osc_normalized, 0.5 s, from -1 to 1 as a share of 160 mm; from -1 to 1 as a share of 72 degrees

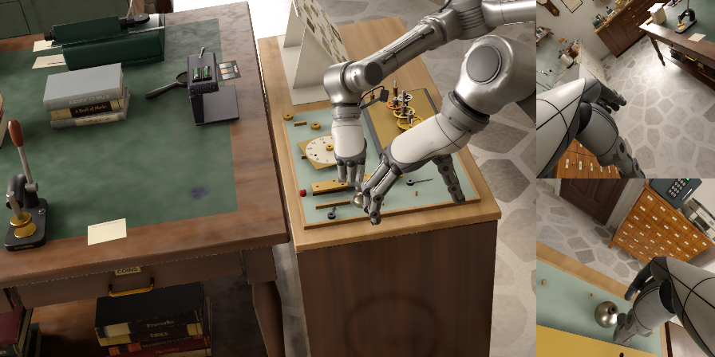R 639 -288 65, 0 0 -100, 17 99 0, 12, tips 16 31 122, 18 71 123, 7 47 80, -11 44 71. L 633 237 435, 0 0 -100, -100 0 0, 104, tips 9 10 133, 25 -112 135, 6 -113 135, -11 -113 131. Base. Camera 837 1111 1172, 0 -80 -60, -99 10 -13

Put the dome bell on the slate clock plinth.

[-0.006, 0.013, -0.020, 0.000, 0.000, -0.003, 0.77, 0.000, 0.000, 0.000, 0.000, 0.000, 0.000, 0.000, 0.000, 0.000, 0.000, 0.000, 0.000, 0.000, 0.000, 0.000, 0.000, 0.000, 0.000, -1.00, 0.000, 0.000, 0.000, 0.000, 0.000, 0.000, 0.000, 0.000, 0.000, 0.000, 0.000, 0.000, 0.000, 0.000, 0.000]
